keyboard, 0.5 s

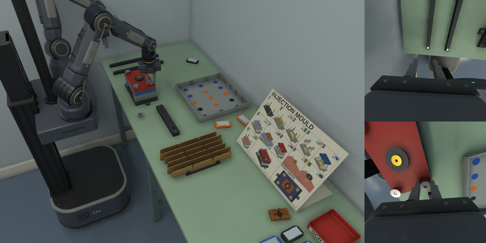R -169 944 1360, 0 100 1, 97 0 23, 25. L -466 902 1687, 0 100 0, 42 0 -91, 37. Base. Camera 1058, 0 67 74, 100 0 0

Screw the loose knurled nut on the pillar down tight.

R> e60 x25
